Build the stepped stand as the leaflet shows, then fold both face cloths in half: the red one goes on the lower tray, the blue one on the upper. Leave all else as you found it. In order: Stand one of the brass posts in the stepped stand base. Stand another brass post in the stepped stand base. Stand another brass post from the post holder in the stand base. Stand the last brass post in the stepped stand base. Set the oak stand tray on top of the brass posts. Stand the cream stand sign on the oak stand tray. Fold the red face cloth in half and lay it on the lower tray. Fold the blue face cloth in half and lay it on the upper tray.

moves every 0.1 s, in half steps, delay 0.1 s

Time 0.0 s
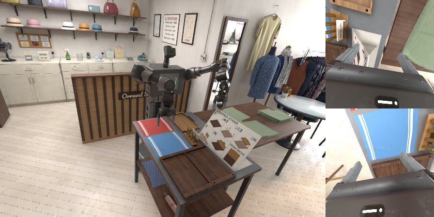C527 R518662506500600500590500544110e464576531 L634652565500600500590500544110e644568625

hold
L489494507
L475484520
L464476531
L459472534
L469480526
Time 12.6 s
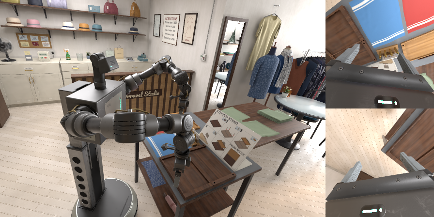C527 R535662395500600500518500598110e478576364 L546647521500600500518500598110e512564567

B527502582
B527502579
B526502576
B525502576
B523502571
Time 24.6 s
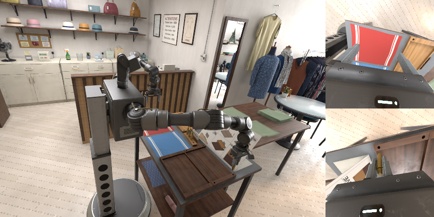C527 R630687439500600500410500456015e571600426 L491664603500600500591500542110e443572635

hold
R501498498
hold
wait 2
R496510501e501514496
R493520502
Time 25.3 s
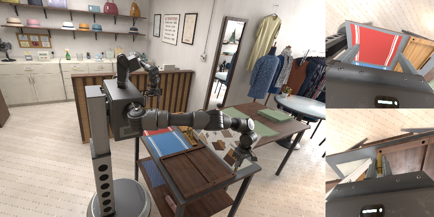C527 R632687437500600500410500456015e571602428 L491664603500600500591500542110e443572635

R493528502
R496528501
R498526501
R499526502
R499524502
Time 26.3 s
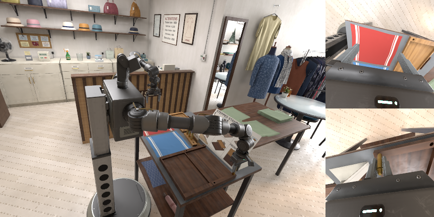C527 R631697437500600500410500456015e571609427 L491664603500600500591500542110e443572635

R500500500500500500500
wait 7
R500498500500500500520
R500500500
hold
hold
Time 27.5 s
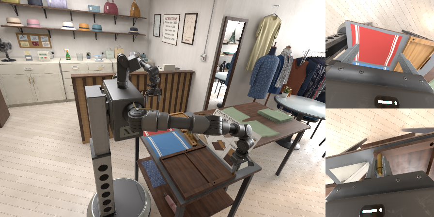C527 R631697437500600500410500456016e571609427 L491664603500600500591500542110e443572635

hold
hold
hold
R500488500
R498468499
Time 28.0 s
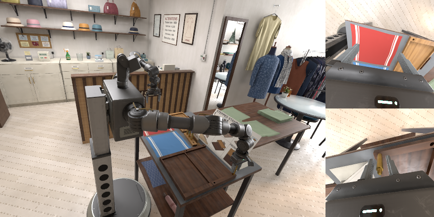C527 R631697437500600500410500456035e571609427 L491664603500600500591500542110e443572635

R496442507
R489418517
R475422543502502501500
R456444571
R443472594499504502500
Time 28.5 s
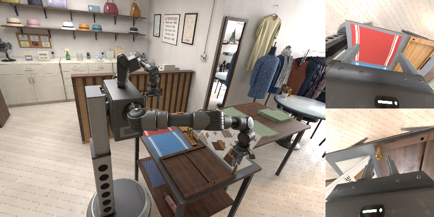C527 R629684440501600500410501457035e570599424 L491664603500600500591500542110e443572635

R441484601499504502500
R442490604
R441492601500504500500e498474529
R438492603500504500500e498472541
R438490603500506500500e498478543
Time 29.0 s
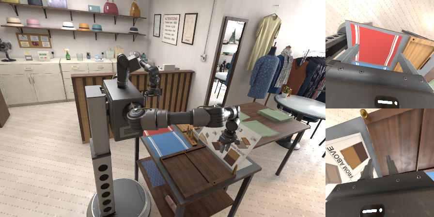C527 R616679464500600500409500459035e570594426 L491664603500600500591500542110e443572635

R438490603e500490550
R441492601501504502500e496484555
R441492601501504502500e493480565
R441492601e492484569
R438490603500504500500
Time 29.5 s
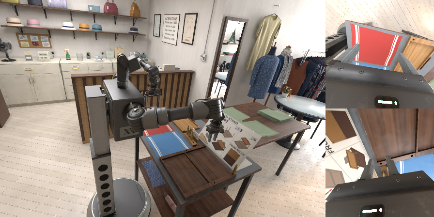C527 R601677487500600500407500463035e569589439 L491664603500600500591500542110e443572635

R438490603500504500500
R438492603500504500500e483492578
R441492601502504501500e477484585
R443498600502504501500e473486586
R446506590500504500500e476506581
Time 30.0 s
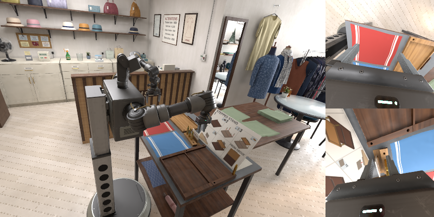C527 R586675512500600500406500466035e565587457 L491664603500600500591500542110e443572635

R459524569e483522566
R475538541500502500500e493528539
R491536516
R498520501
hold
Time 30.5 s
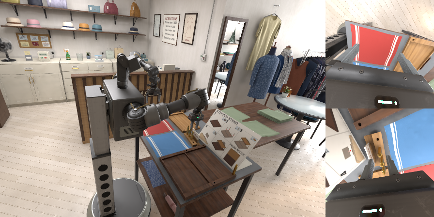C527 R578681526500600500405500468035e561590471 L491664603500600500591500542110e443572635

R500500500
hold
hold
R500520500
R499542502500500500495
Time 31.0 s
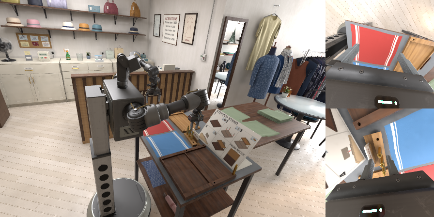C527 R578681526500600500405500468035e561591471 L491664603500600500591500542110e443572635

R499566502
R499574502500500500493
R500574500
R500562500
R501536498
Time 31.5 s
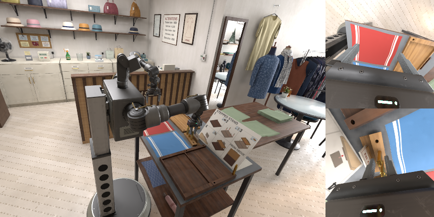C527 R578695527500600500405500468028e562601473 L491664603500600500591500542110e443572635

hold
R500500500
R500500500500500500472
hold
hold
hold
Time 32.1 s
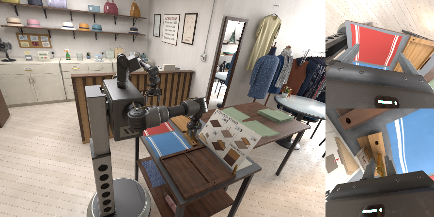C527 R578700527500600500405500468027e562604473 L491664603500600500591500542110e443572635

hold
hold
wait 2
R500478500
R501454498
R502428486
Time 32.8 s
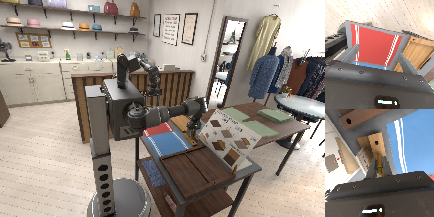C527 R578698527500600500405500468015e562604473 L491664603500600500591500542110e443572635

R502422465e509440457
R510440432500498500500e517446428
R514470402500496500500e524466405
R517496384e526484391
R519500380500496500500e521488385
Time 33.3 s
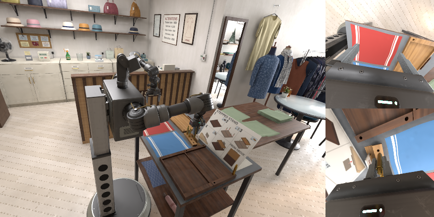C527 R580686513500600500406500466015e566593461 L491664603500600500591500542110e443572635

R518502382500496500500e515492392
R517500384499496502500e509494392
R517500384499496502500e502494394
R518500382500496500500e496494393
R516500382500496500500
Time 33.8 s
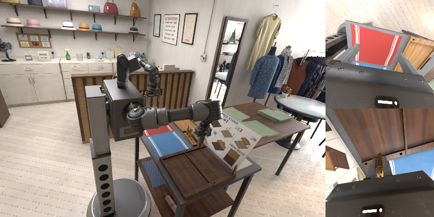C527 R584686485500600500407500464015e569591434 L491664603500600500591500542110e443572635

R516500382500496500500
R516500382498496499500
R517502384498496499500
R517500384500496500500e473500409
R517500384500496500500
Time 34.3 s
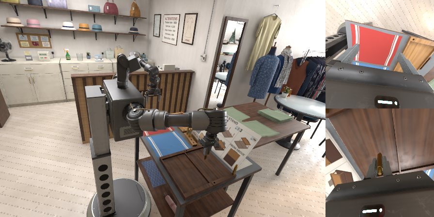C527 R589686458500600500408500460015e566591409 L491664603500600500591500542110e443572635

R517500384500496500500
R517500384498496499500
R517502386e465526421
R517500394500496500500e465524429
R513500414
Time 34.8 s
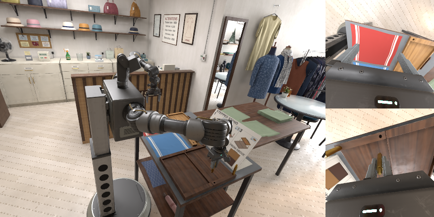C527 R593687430500600500409500458015e558593389 L491664603500600500591500542110e443572635

R510498438
R504500466
hold
hold
hold
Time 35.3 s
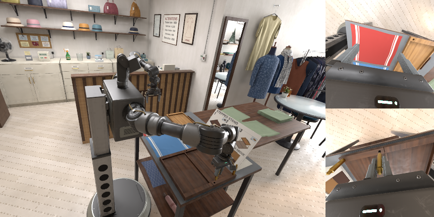C527 R595687419500600501410500457015e554596380 L491664603500600500591500542110e443572635

hold
hold
R499508502
R498520506
R499528504
R499528502
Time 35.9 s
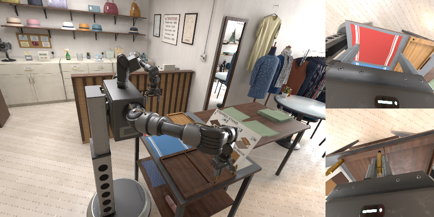C527 R595690420500600500410500457015e554597381 L491664603500600500591500542110e443572635

R500526500
R500524500
R499522502
R499522502e502522499
R500514500
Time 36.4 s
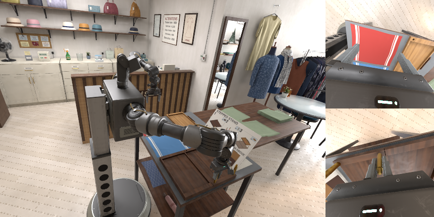C527 R595696420500600500410500457015e555600382 L491664603500600500591500542110e443572635

hold
hold
hold
hold
R500500500
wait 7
R500500500500500500520
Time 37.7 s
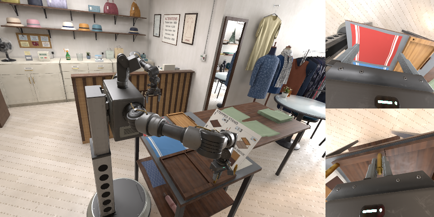C527 R595697420500600500410500457015e555602381 L491664603500600500591500542110e443572635

hold
hold
hold
R500494500
R500478500
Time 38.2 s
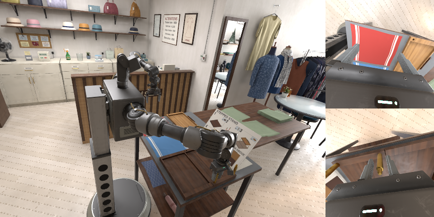C527 R595697420500600500410500457035e555602381 L491664603500600500591500542110e443572635

R499454504
R495428517
R493416538
R487434571500502500500
R484462597e529470557
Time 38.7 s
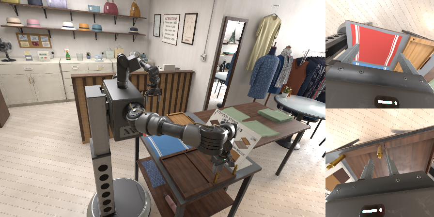C527 R594683424500600501410500457035e554597381 L491663603500600500591500542110e443572635

R481484615499504502500e538474576
R481490620e538476582
R479492621500504500500e535472592
R479492621e532474595
R479492619500504500500e528478596
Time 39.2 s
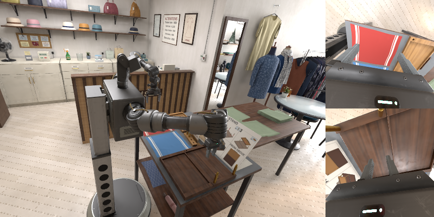C527 R590679451500600500409500459035e562591398 L491664603500600500591500542110e443572635

R479492619e526488597
R480492617500504500500e521492600
R480492617502504501500e516494603
R479492619502504501500
R479492619502504501500
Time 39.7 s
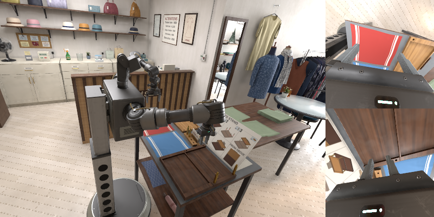C527 R584677479500600500407500462035e568587422 L491664603500600500591500542110e443572635

R480492617500504500500
R480492617
R480492617500504500500
R479492619e479496615
R479492619501504498500e465480617
